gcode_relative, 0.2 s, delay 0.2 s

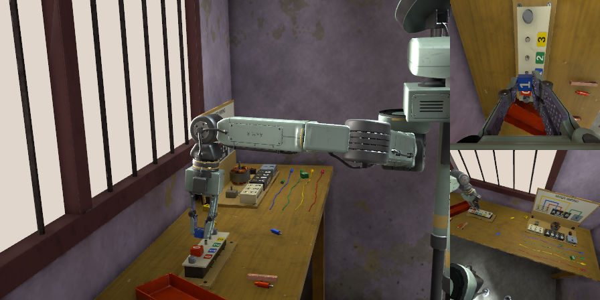R 706 320 104, 11 6 -99, -99 -1 -11, 25. Base. Camera 307 1441 556, 28 -94 -21, -96 -27 -4

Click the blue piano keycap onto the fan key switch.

G91 G1 X-0.4 Y-0.4 Z-0.6 A-0.7 B0.9 C0.2 S0.4
